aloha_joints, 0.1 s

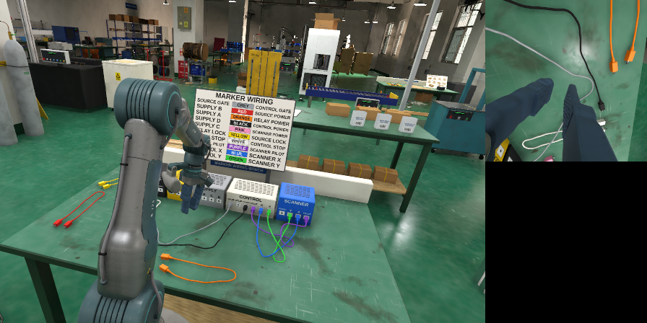R joints 8 18 109 7 62 -62, 479 -38 904, -15 13 -98, -75 63 20, 21. Torso joints 44. Base. Camera -337 -197 1481, 91 -3 -41, 0 -100 8
[0.141, 0.321, 1.897, 0.119, 1.090, -1.077, 0.23, 0.044, 0.000, 0.000, 0.000]

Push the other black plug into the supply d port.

[0.014, 0.296, 1.943, 0.105, 1.126, -1.222, 0.23, 0.044, 0.000, 0.000, 0.000]
